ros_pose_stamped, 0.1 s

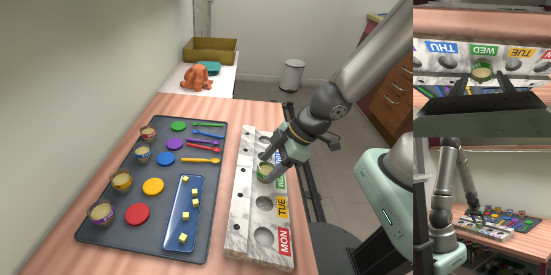R 432 37 71, 41 3 -91, -8 100 -1, 67. Base. Camera 549 442 491, 10 -77 -63, -99 -13 1
pose: {position: {x: 0.4324, y: 0.0367, z: 0.0714}, orientation: {x: -0.041, y: 0.977, z: 0.005, w: 0.208}}
gripper: {position: 0.0669}
base: {forward: 0.0000, left: 0.0000, turn_left: 0.000}

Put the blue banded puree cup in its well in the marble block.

pose: {position: {x: 0.4444, y: 0.0356, z: 0.0997}, orientation: {x: -0.039, y: 0.978, z: 0.006, w: 0.206}}
